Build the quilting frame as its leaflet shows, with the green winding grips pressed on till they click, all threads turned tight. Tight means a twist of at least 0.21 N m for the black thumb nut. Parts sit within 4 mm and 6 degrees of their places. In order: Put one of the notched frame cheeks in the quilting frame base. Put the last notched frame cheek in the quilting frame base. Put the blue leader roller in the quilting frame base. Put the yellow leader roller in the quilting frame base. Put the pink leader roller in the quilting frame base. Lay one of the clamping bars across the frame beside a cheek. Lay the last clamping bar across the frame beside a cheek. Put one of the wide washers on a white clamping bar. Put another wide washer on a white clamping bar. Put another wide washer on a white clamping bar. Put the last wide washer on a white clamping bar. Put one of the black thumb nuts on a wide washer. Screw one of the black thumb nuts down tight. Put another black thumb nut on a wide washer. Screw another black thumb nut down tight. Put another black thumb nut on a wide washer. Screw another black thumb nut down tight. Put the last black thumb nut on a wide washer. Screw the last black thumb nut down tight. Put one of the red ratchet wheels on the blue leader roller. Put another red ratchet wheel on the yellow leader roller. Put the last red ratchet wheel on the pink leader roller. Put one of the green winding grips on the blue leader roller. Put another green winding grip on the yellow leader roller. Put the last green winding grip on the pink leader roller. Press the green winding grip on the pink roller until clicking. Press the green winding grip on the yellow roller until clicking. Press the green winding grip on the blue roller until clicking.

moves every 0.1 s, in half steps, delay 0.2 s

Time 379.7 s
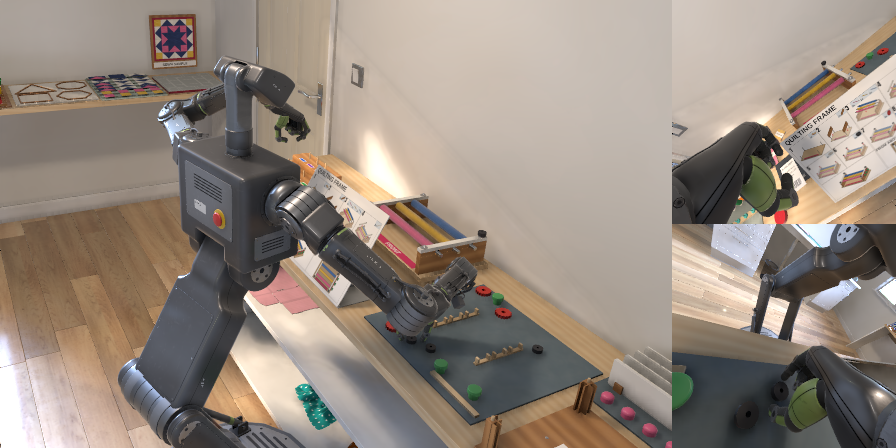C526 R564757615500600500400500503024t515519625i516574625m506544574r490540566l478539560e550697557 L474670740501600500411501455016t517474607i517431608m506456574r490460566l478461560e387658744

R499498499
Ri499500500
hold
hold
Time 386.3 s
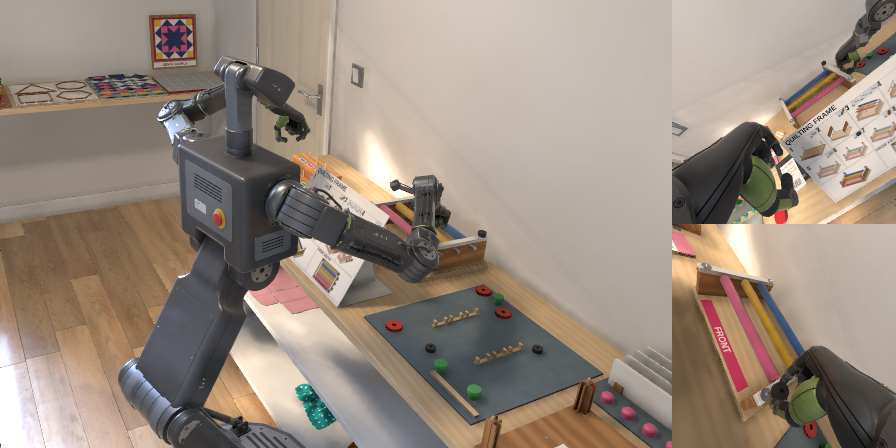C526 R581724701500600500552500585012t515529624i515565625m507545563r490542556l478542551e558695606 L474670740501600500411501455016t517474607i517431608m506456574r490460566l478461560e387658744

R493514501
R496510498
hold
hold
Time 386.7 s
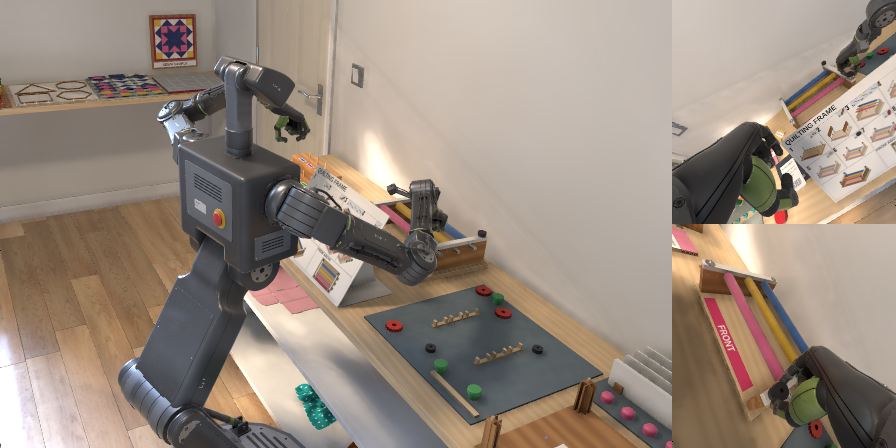C526 R579728702500600500552500585012t515529624i515565625m507545563r490542556l478542551e557696606 L474670740501600500411501455016t517474607i517431608m506456574r490460566l478461560e387658744

R500496497
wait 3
R499496499
hold
hold
R500498497
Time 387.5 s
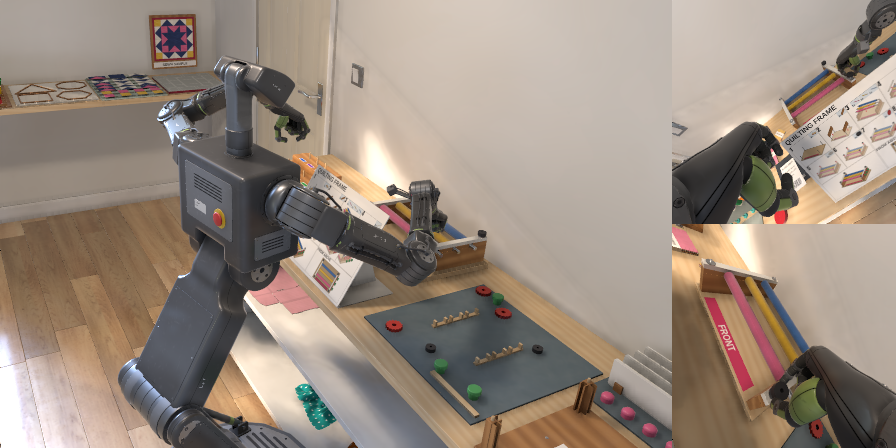C526 R579728702500600500552500585012t515529624i515565625m507545563r490542556l478542551e557696606 L474670740501600500411501455016t517474607i517431608m506456574r490460566l478461560e387658744

hold
R500500497e503494500
R503504497
R503504497
R503506497
R501504499
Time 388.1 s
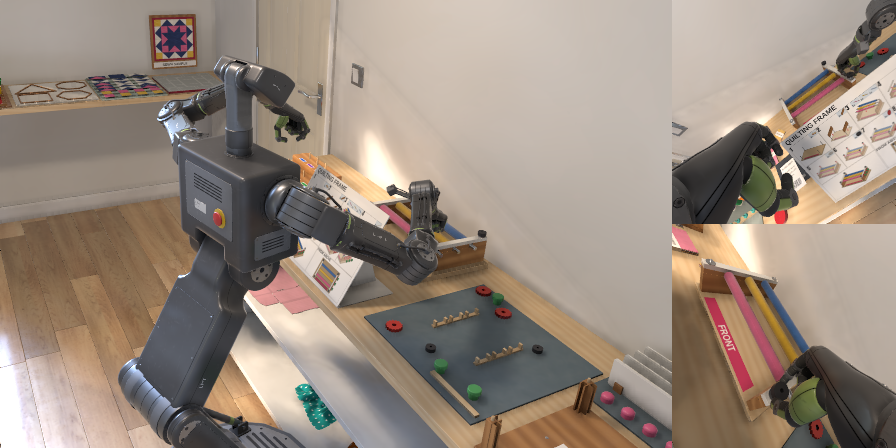C526 R580728702500600500552500585012t515529624i515565625m507545563r490542556l478542551e557696606 L474670740501600500411501455016t517474607i517431608m506456574r490460566l478461560e387658744

R501504499
R500504497
R500504497
R500506497
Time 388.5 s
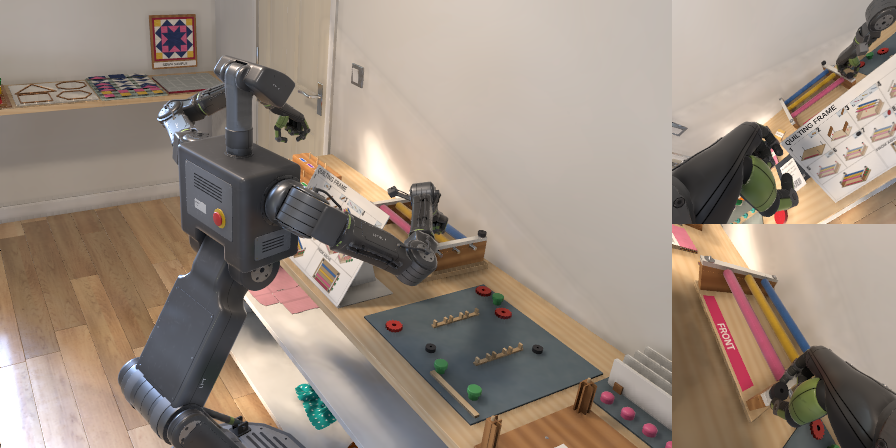C526 R580730702500600500552500586012t515528624i515565625m507545563r490542556l478542551e557696606 L474670740501600500411501455016t517474607i517431608m506456574r490460566l478461560e387658744

R500498497
hold
hold
hold
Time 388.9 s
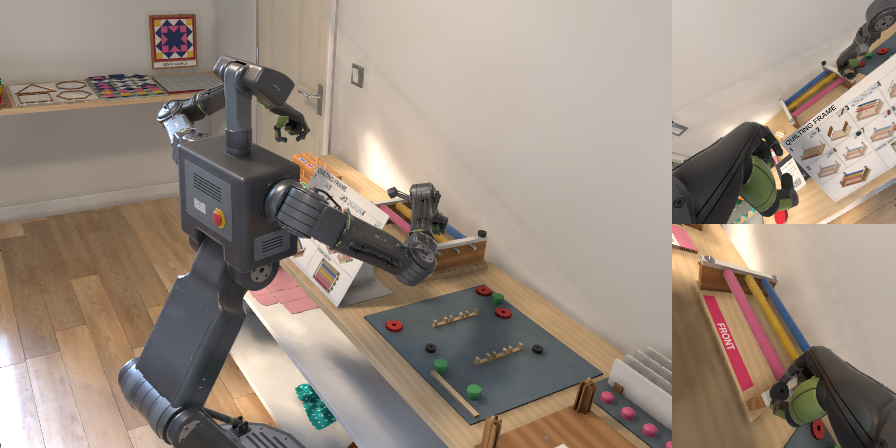C526 R580730702500600500552500586012t515528624i515565625m507545563r490542556l478542551e557696606 L474670740501600500411501455016t517474607i517431608m506456574r490460566l478461560e387658744

hold
hold
R504498496
R507498493
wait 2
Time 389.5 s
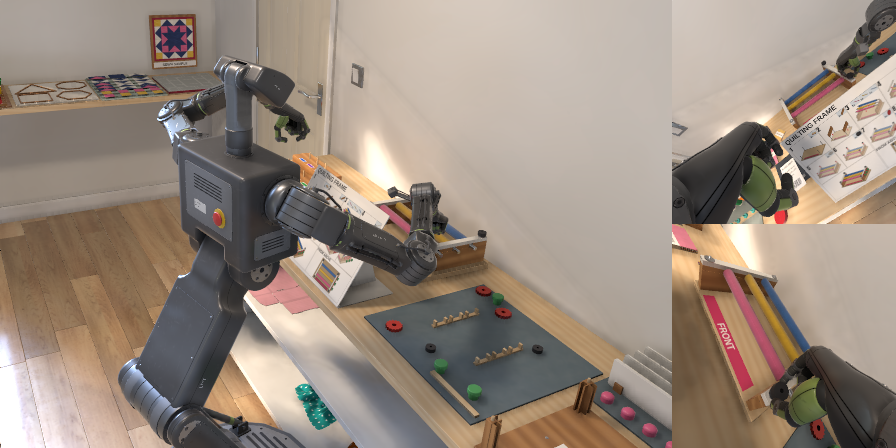C526 R580730702500600500552500586012t516528624i515565625m507545563r490542556l478542551e557696606 L474670740501600500411501455016t517474607i517431608m506456574r490460566l478461560e387658744

hold
R503500497
R499500499
R499500499500500500500
hold
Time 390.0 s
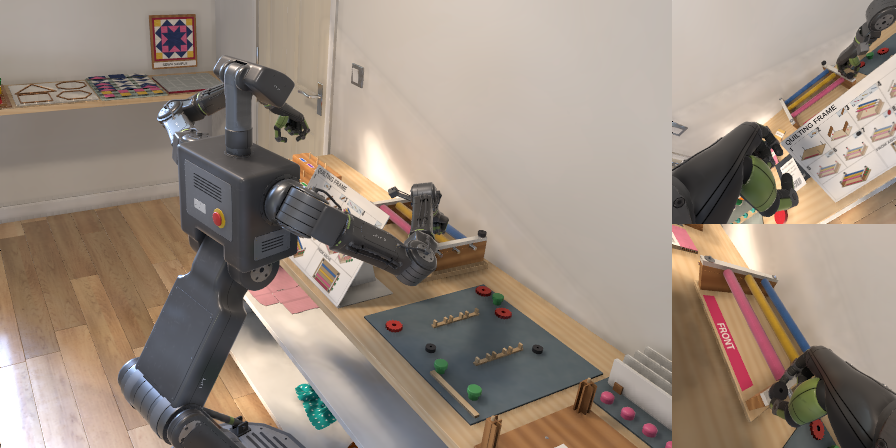C526 R581730702500600500552500586012t516528624i515565625m507545563r490542556l478542551e557696606 L474670740501600500411501455016t517474607i517431608m506456574r490460566l478461560e387658744

hold
Rt500506499i501495499m500500501r500500501
Rt500498500i500502500m500500502l500500501
Rt500495500i500505500m500500503r500499502l500499502
Rt496496500i504504500r500499503
Rt490500500i510501500m500500502l501499502
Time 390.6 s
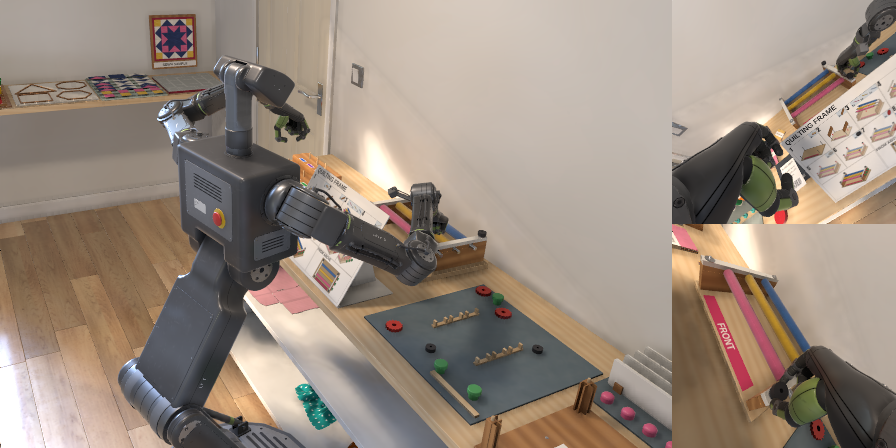C526 R580730702500600500552500586014t516527625i515566625m507545564r490542557l478542551e557696606 L474670740501600500411501455016t517474607i517431608m506456574r490460566l478461560e387658744

Rt485505500i514495500m500500502r500500502l501500502
Rt486507500i513493500
Rt493508500i507492500m500500502r500500501
Rt501508500i500492499r500500501l500500501
